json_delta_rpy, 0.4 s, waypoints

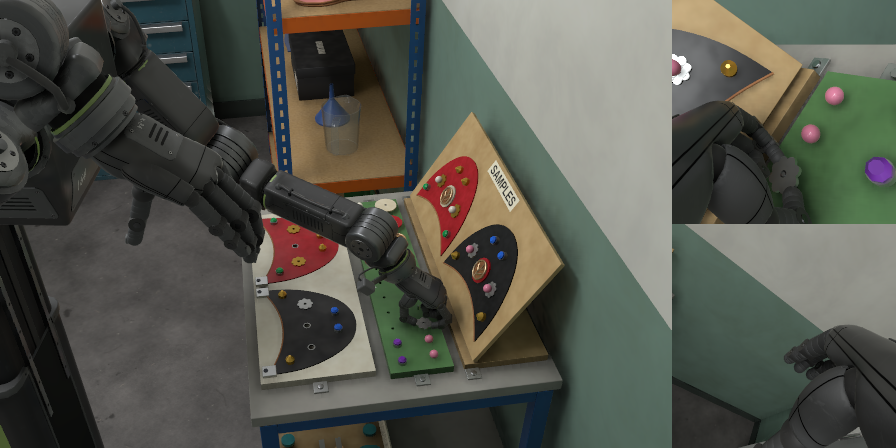R 365 -390 546, 0 0 -100, 100 0 0, 81, tips 13 -10 103, 18 89 104, 3 90 105, -11 90 102, -24 88 86. L 601 61 -2, 0 0 -100, -98 21 0, 12, tips 14 -21 91, 14 -55 92, 5 -36 60, -8 -33 53, -18 -33 48. Base. Camera 517 -872 923, -5 80 -60, 100 5 -2

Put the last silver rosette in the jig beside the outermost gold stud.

{"left": {"position": {"x": -0.5, "y": 0.3, "z": 19.1}, "rotation": {"roll": 0.1, "pitch": 0.0, "yaw": -0.5}, "grip": 0.00, "thumb": {"thumb_x": 0.0, "thumb_y": -3.4, "thumb_z": -1.3}, "index": {"index_x": 1.0, "index_y": 5.7, "index_z": -1.9}, "middle": {"middle_x": 0.0, "middle_y": 0.0, "middle_z": -3.7}, "ring": {"ring_x": 0.0, "ring_y": 0.0, "ring_z": -2.0}, "little": {"little_x": 0.4, "little_y": 0.0, "little_z": -2.6}}, "base": {"forward": 0.0, "left": 0.1, "turn_left": 0.0}}
